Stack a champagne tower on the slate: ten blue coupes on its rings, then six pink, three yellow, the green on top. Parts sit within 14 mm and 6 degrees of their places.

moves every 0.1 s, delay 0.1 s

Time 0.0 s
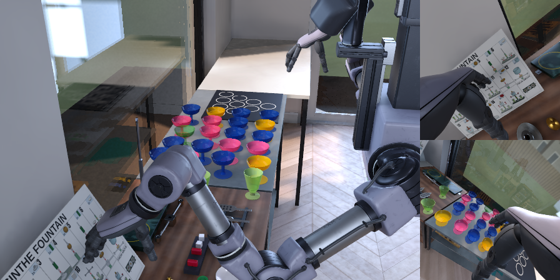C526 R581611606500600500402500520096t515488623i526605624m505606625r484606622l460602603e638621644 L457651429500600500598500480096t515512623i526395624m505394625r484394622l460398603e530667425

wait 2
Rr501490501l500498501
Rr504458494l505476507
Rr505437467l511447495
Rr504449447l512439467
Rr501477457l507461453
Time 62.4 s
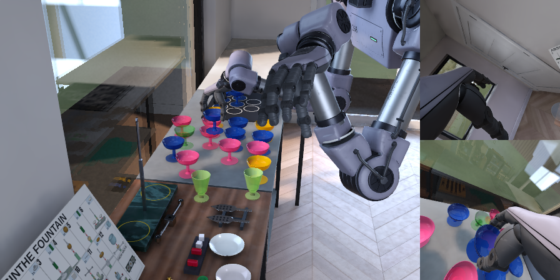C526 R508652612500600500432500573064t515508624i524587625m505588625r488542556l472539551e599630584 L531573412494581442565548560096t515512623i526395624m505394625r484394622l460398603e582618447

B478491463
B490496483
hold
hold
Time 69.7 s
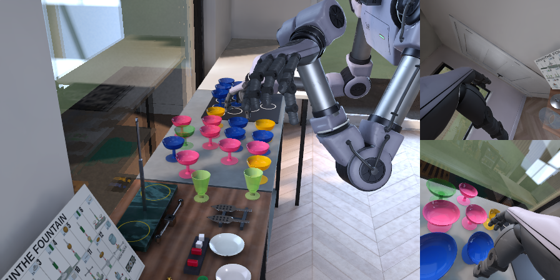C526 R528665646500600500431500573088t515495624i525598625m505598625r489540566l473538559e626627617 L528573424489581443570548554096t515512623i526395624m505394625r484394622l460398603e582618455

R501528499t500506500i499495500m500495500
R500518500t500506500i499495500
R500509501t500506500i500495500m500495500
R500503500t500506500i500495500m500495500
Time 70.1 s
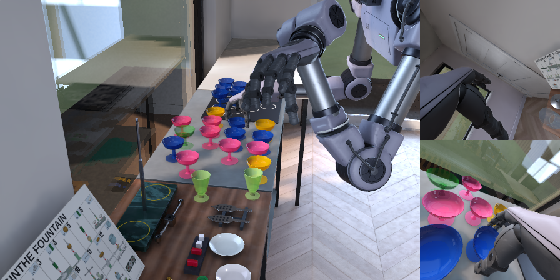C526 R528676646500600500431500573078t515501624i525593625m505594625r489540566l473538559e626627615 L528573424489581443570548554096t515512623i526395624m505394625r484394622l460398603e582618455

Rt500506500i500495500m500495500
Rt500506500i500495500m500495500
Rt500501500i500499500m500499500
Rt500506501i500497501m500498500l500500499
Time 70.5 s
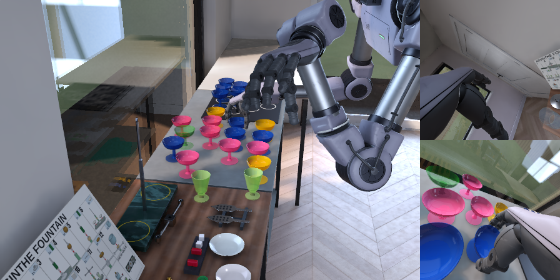C526 R528676646500600500431500573069t515505624i524589625m505590625r489540566l473538559e626627615 L528573424489581443570548554096t515512623i526395624m505394625r484394622l460398603e582618455

Rt500512500i500495500m500495499r500500497l500500497
Rt500517499i499492500m500493499
Rt501515499r500500497
R500498500t501515499i499491500m500492499r500500497l500500498
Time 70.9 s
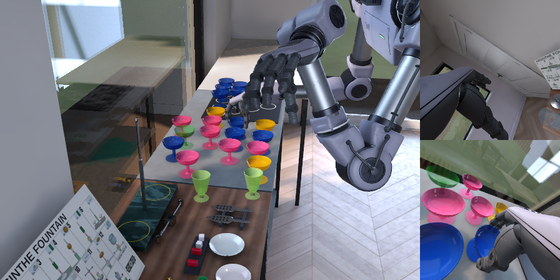C526 R528676646500600500431500573067t515507624i524589625m505589625r489540564l473538557e626627615 L528573424489581443570548554096t515512623i526395624m505394625r484394622l460398603e582618455

R500490500l500500498
R500480500r500500497l500500498
R500469500r500501497l500500498
R500464500
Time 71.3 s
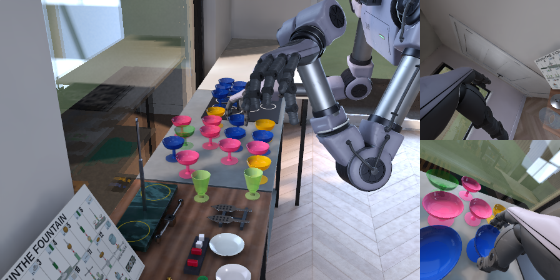C526 R528672646500600500431500573066t515508624i524588625m505589625r489540560l473538555e626627616 L528573424489581443570548554096t515512623i526395624m505394625r484394622l460398603e582618455

R500474501t502514500r500501497l500501498
hold
hold
Rr500501499l500501499
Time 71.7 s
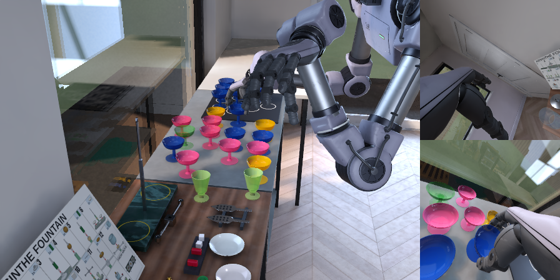C526 R528662646500600500431500573066t515507624i524588625m505589625r488541557l473539553e626626619 L528573424489581443570548554096t515512623i526395624m505394625r484394622l460398603e582618455

R498498501500499500500
R495489507500495500500
R490480517500489500500
R484480532500485500500
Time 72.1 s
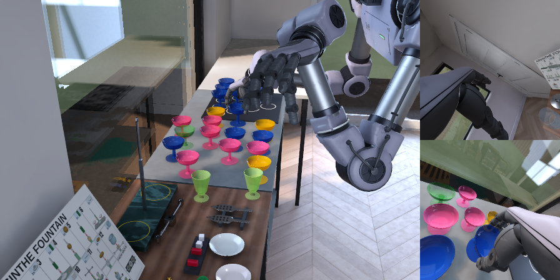C526 R527660647500600500429500571066t515507624i524588625m505589625r488542556l472540552e625625621 L528573424489581443570548554096t515512623i526395624m505394625r484394622l460398603e582618455

R481487544500483500500
R482493552500482500500
R486497555499481500500
R494499556499482500500
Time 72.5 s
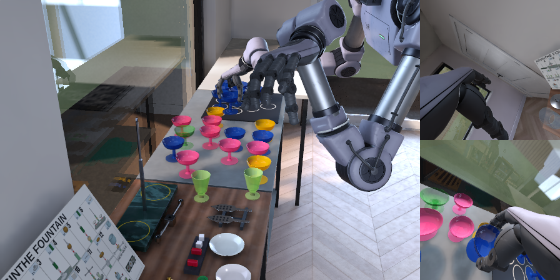C526 R520655664501600500415500552066t516507624i524588625m505589625r488542556l472540552e623614644 L528573424489581443570548554096t515512623i526395624m505394625r484394622l460398603e582618455

R502501557500482501500
R512505555500483501500
R519509552500483501500
R527514547500482500500
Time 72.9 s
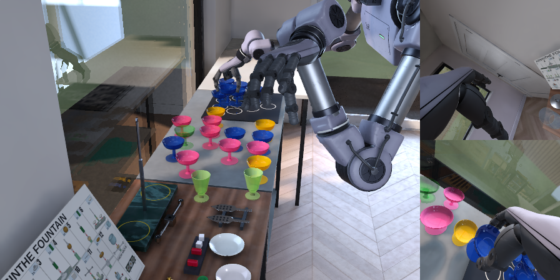C526 R521656689500600500403501525066t516507624i524588625m505589625r488542556l472540552e623592665 L528573424489581443570548554096t515512623i526395624m505394625r484394622l460398603e582618455

R533518543500482500500
R539520538500482500500
R539519532500483500500
R538518527500485500500
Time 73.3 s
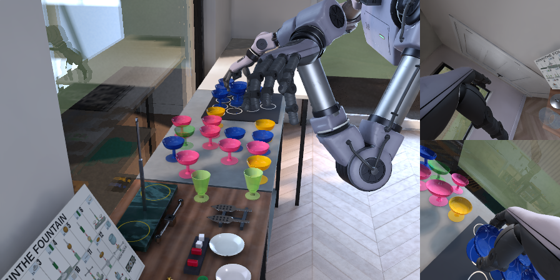C526 R533662705500600500400500503066t516507624i524588625m505589625r488542556l472540552e624583670 L528573424489581443570548554096t515512623i526395624m505394625r484394622l460398603e582618455

R532516522500488501500
R522518517500493500500
R512519512t500511500i500494500m500494500l500501499
R504517507t500504500i500498500m500498500l500500499
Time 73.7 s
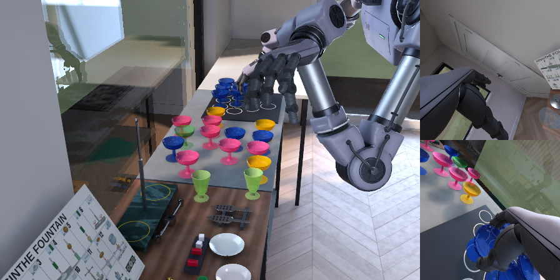C526 R547669715500600500401500486066t516507624i524588625m505589625r488542556l472540552e621583670 L528573424489581443570548554096t515512623i526395624m505394625r484394622l460398603e582618455

R501512505t500499500i500501500m500501500l500499500
R499506502500500500500l500499501
Ri500501500m500501500
Rt500499500i500501500m500501500
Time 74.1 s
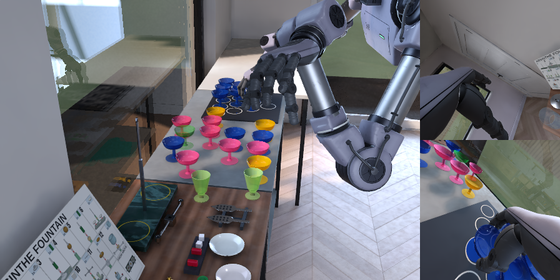C526 R548675717500600500401500486070t515505624i524590625m505590625r488542556l472539551e616588667 L528573424489581443570548554096t515512623i526395624m505394625r484394622l460398603e582618455

R500500500t500497500i500503500m500503500
Rt500492500i501507500m500506500r500499503l500500502
Rm500506500r500499505l500499504
Ri500503500m500503500r500499505l500498505
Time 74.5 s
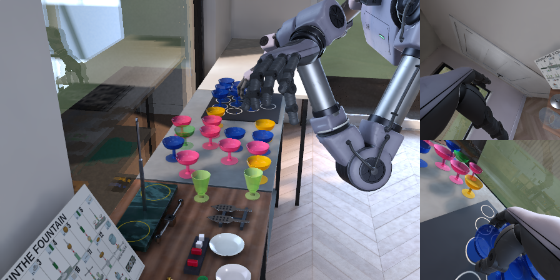C526 R548675717500600500401500486080t515500624i525595625m505595625r488542557l473539553e616588667 L528573424489581443570548554096t515512623i526395624m505394625r484394622l460398603e582618455

Rt500499500r500499506l500499505
Rr500499505
Rr500499504l500500502
hold
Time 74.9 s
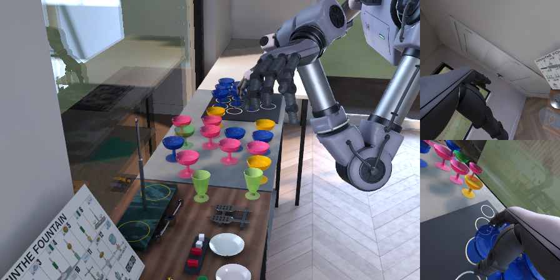C526 R548675717500600500401500486084t515497624i525596625m505596625r489540565l473538558e616588667 L528573424489581443570548554096t515512623i526395624m505394625r484394622l460398603e582618455

Rl500500501
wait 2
R500495500
R500488500
R500479500
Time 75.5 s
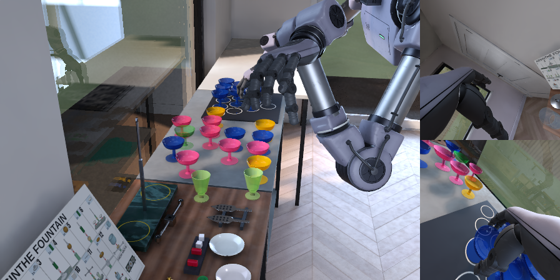C526 R548672717500600500401500486084t515498624i525596625m505596625r489540566l473538560e618586668 L528573424489581443570548554096t515512623i526395624m505394625r484394622l460398603e582618455

R499472497
R495478482500498500500t500497500i500502500m500502500
R491490462500495500500
R488499448500493500500t500498500
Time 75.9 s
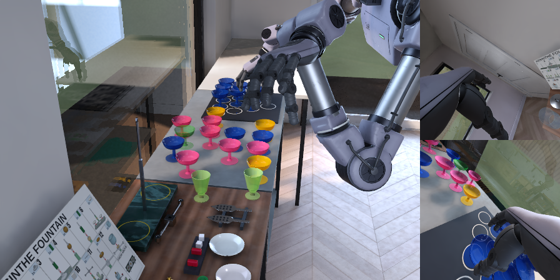C526 R546664712500600500401500484087t515496624i525598625m505597625r489540566l473538560e623577673 L528573424489581443570548554096t515512623i526395624m505394625r484394622l460398603e582618455

R488501445499493500500
R487500445499493500500
R487501444500493500500
R486501444500492500500
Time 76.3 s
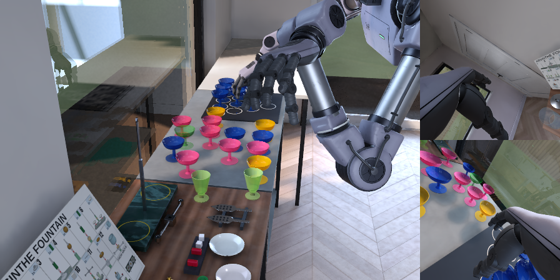C526 R540664687501600501404501473089t515495624i525598625m505598625r489540566l473538560e629574674 L528573424489581443570548554096t515512623i526395624m505394625r484394622l460398603e582618455

R487501444499493500500
R486501446499493501500
R487501446500493501500
R486501445500493500500
